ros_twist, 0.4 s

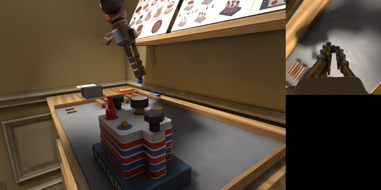R 608 339 184, 28 -18 -94, -64 -76 -4, 10. Camera 350 -313 252, 38 90 -23, 92 -39 -4

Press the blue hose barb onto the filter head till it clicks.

twist: {linear: {x: -0.107, y: -0.215, z: 0.050}, angular: {x: -0.06, y: 0.08, z: -0.54}}
gripper: {position: 0.006}
